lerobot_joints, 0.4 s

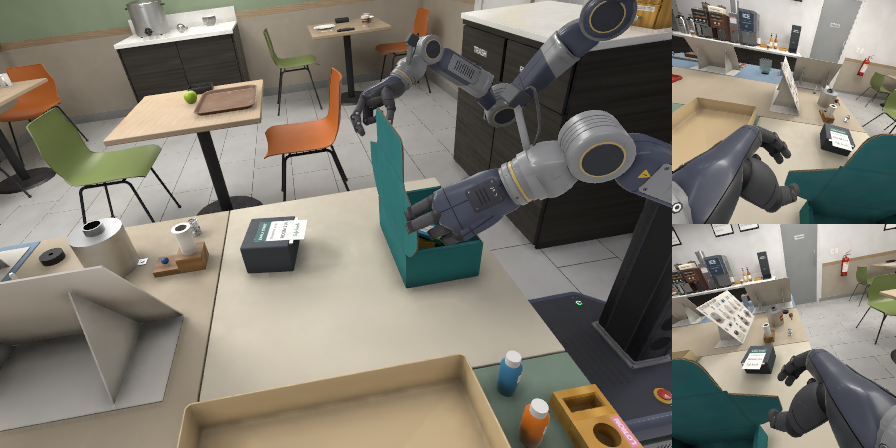R joints 37 44 -34 89 44 -70 44, 631 -198 1010, 25 66 -71, 94 -35 0, 41, tips 15 19 125, 23 75 126, 7 75 125, -10 40 66, -22 39 60. L joints 50 56 -60 88 55 -58 56, 633 190 1010, 24 -67 -71, -94 -34 0, 36, tips 15 -21 125, 24 -72 125, 6 -72 125, -10 -40 66, -21 -40 59. Torso joints 571. Base. Camera 815 682 1363, -6 -82 -57, -98 15 -11
{"right_j1.pos": 37.4, "right_j2.pos": 44.2, "right_j3.pos": -34.5, "right_j4.pos": 88.8, "right_j5.pos": 43.5, "right_j6.pos": -69.9, "right_j7.pos": 43.7, "right_grip.pos": 43, "right_thumb_x.pos": 15.2, "right_thumb_y.pos": 19.0, "right_thumb_z.pos": 124.7, "right_index_x.pos": 23.5, "right_index_y.pos": 74.9, "right_index_z.pos": 125.6, "right_middle_x.pos": 6.5, "right_middle_y.pos": 75.1, "right_middle_z.pos": 125.0, "right_ring_x.pos": -9.9, "right_ring_y.pos": 39.9, "right_ring_z.pos": 65.7, "right_little_x.pos": -21.6, "right_little_y.pos": 38.8, "right_little_z.pos": 59.5, "left_j1.pos": 50.2, "left_j2.pos": 56.4, "left_j3.pos": -60.1, "left_j4.pos": 88.4, "left_j5.pos": 54.6, "left_j6.pos": -57.8, "left_j7.pos": 55.9, "left_grip.pos": 37, "left_thumb_x.pos": 14.9, "left_thumb_y.pos": -21.4, "left_thumb_z.pos": 124.6, "left_index_x.pos": 23.7, "left_index_y.pos": -72.1, "left_index_z.pos": 125.1, "left_middle_x.pos": 6.3, "left_middle_y.pos": -72.2, "left_middle_z.pos": 125.4, "left_ring_x.pos": -9.7, "left_ring_y.pos": -40.1, "left_ring_z.pos": 65.9, "left_little_x.pos": -21.1, "left_little_y.pos": -39.5, "left_little_z.pos": 59.0, "t1.pos": 570.6, "forward.pos": 0.0, "left.pos": 0.0, "turn_left.pos": 0.0}

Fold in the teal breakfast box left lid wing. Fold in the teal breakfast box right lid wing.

{"right_j1.pos": 36.0, "right_j2.pos": 42.4, "right_j3.pos": -36.7, "right_j4.pos": 87.5, "right_j5.pos": 41.4, "right_j6.pos": -65.9, "right_j7.pos": 44.9, "right_grip.pos": 34, "right_thumb_x.pos": 15.2, "right_thumb_y.pos": 21.7, "right_thumb_z.pos": 124.7, "right_index_x.pos": 23.5, "right_index_y.pos": 71.4, "right_index_z.pos": 125.6, "right_middle_x.pos": 6.5, "right_middle_y.pos": 72.1, "right_middle_z.pos": 125.0, "right_ring_x.pos": -9.9, "right_ring_y.pos": 39.9, "right_ring_z.pos": 66.7, "right_little_x.pos": -21.1, "right_little_y.pos": 38.9, "right_little_z.pos": 59.0, "left_j1.pos": 47.9, "left_j2.pos": 54.4, "left_j3.pos": -61.2, "left_j4.pos": 87.1, "left_j5.pos": 51.3, "left_j6.pos": -55.4, "left_j7.pos": 57.2, "left_grip.pos": 37, "left_thumb_x.pos": 14.9, "left_thumb_y.pos": -21.5, "left_thumb_z.pos": 124.7, "left_index_x.pos": 23.6, "left_index_y.pos": -71.6, "left_index_z.pos": 125.1, "left_middle_x.pos": 6.3, "left_middle_y.pos": -71.5, "left_middle_z.pos": 125.0, "left_ring_x.pos": -9.8, "left_ring_y.pos": -41.0, "left_ring_z.pos": 66.2, "left_little_x.pos": -20.8, "left_little_y.pos": -39.6, "left_little_z.pos": 59.0, "t1.pos": 571.9, "forward.pos": 0.0, "left.pos": 0.0, "turn_left.pos": 0.0}
